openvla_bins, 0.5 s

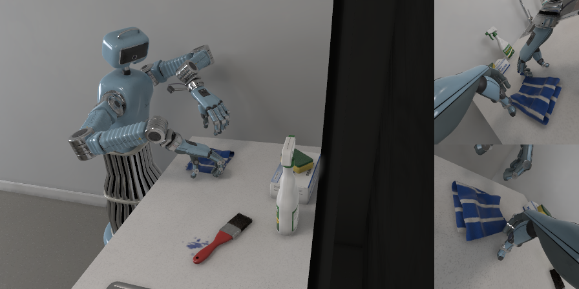R -48 100 1340, -1 93 37, 95 -10 28, 59, tips 16 52 128, 25 127 127, 6 128 127, -11 128 122, -28 131 106. L -22 -64 1442, 8 87 49, -59 -35 73, 60, tips 16 -51 128, 25 -128 127, 7 -127 127, -11 -128 123, -27 -131 106. Camera 758, -8 -87 -49

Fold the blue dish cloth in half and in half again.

128 128 129 128 128 128 139 128 128 128 128 128 128 128 128 128 128 128 128 128 128 128 128 128 128 128 128 128 142 128 128 128 128 128 128 128 128 128 128 128 128 128 128 128
